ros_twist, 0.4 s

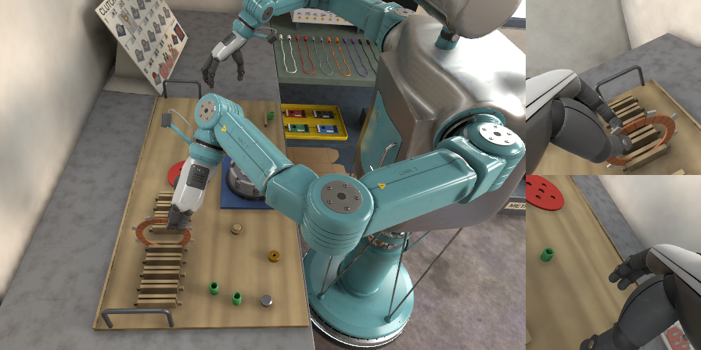R 535 -270 971, 0 0 -100, 91 42 0, 79, tips 15 0 124, 24 94 125, 6 94 125. L 622 247 975, 39 0 -92, 0 -100 0, 4, tips 15 -33 124, 16 -60 126, 7 -44 74. Base. Camera 508 676 1552, -8 -69 -72, -100 4 8

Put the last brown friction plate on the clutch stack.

right_twist: {linear: {x: 0.000, y: 0.000, z: 0.000}, angular: {x: 0.00, y: 0.00, z: 0.00}}
right_gripper: {position: 0.079}
right_thumb: {thumb_x: 0.000, thumb_y: 0.000, thumb_z: 0.000}
right_index: {index_x: 0.000, index_y: 0.000, index_z: 0.000}
right_middle: {middle_x: 0.000, middle_y: 0.000, middle_z: 0.000}
left_twist: {linear: {x: 0.001, y: 0.000, z: -0.001}, angular: {x: 0.00, y: 0.00, z: 0.00}}
left_gripper: {position: 0.000}
left_thumb: {thumb_x: 0.000, thumb_y: -0.013, thumb_z: -0.001}
left_index: {index_x: 0.003, index_y: 0.014, index_z: 0.000}
left_middle: {middle_x: 0.000, middle_y: 0.000, middle_z: 0.000}
cmd_vel: {linear: {x: 0.000, y: 0.000}, angular: {z: 0.000}}
